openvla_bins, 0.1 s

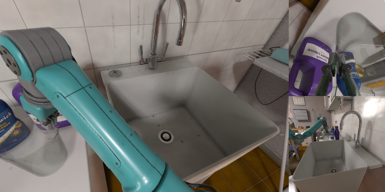R -264 74 371, -42 60 68, -36 58 -73, 5. Camera 1222, 6 -74 -67

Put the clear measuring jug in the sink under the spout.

128 126 127 128 128 128 1
